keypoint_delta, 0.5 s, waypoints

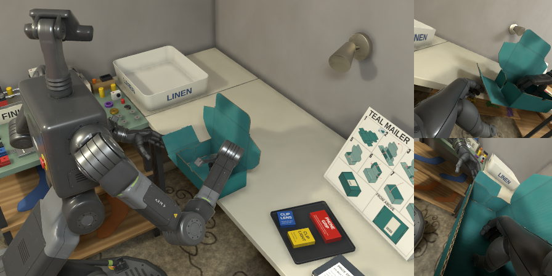R 10 1126 1253, 1 100 1, -29 -1 96, 45, tips 15 17 124, 21 77 125, 4 77 125, -12 77 121, -27 79 109. L -218 1122 1417, 64 43 -63, -73 9 -68, 80, tips 15 0 124, 21 -94 126, 4 -94 125, -12 -95 122, -28 -96 107. Base. Camera 1894, -1 60 80, 100 2 0

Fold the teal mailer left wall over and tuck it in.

R500514495500501496496500507t500495501i500500500r500500500l500501500 L520469505456527502485516477t499500500i500500500m500500500r500500500l500499500 B500500500
